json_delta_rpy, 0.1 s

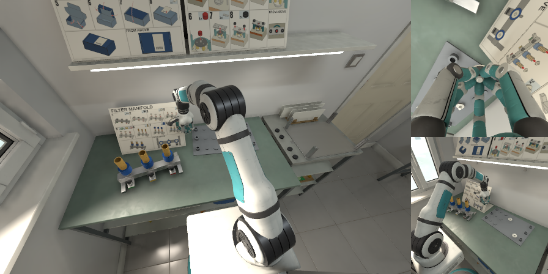R 671 179 147, 1 0 -100, 94 -35 1, 11, tips 0 -14 146, 14 -5 145, 8 12 145, -8 10 145, -13 -4 145. Base. Camera 20 174 817, 65 -12 -75, -18 -98 0

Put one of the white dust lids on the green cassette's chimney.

{"arm": {"position": {"x": -11.4, "y": 19.7, "z": 7.7}, "rotation": {"roll": -0.3, "pitch": 0.0, "yaw": 2.3}, "grip": 0.05, "middle": {"middle_x": 1.1, "middle_y": -0.2, "middle_z": 0.0}}}
